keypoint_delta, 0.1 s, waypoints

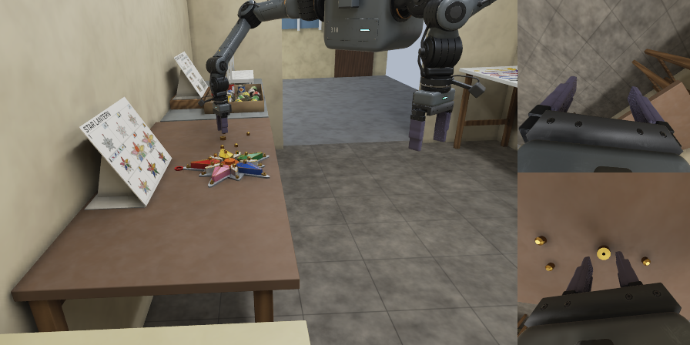R -187 494 1695, 0 100 -1, -43 1 90, 43. L 401 301 873, 0 100 0, -81 0 -59, 94. Base. Camera 545, -1 39 92, 100 4 0

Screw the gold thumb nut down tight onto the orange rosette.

R500515500 L500500499500500501499500501 B500499500
